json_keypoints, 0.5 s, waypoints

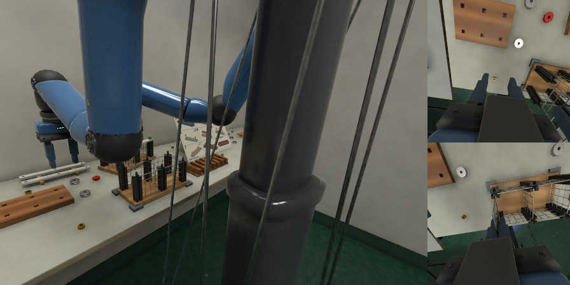R 380 152 187, 0 0 -100, 26 -97 0, 6. L 390 331 182, 0 0 -100, 26 -97 0, 45. Base. Camera -306 280 439, 77 -56 -30, -57 -82 7
{"right": {"points": [380.1, 151.7, 306.7, 376.9, 164.4, 186.7, 383.7, 139.2, 186.7]}, "left": {"points": [390.7, 330.8, 301.7, 398.5, 300.0, 181.6, 381.8, 362.4, 181.8]}, "base": [0.0, 0.0, 0.000]}

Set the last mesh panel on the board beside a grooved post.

{"right": {"points": [380.9, 152.3, 256.6, 377.8, 161.5, 136.6, 382.9, 142.0, 136.6]}, "left": {"points": [390.6, 330.7, 301.8, 398.4, 299.9, 181.6, 381.7, 362.2, 181.9]}, "base": [0.0, -0.2, 0.000]}
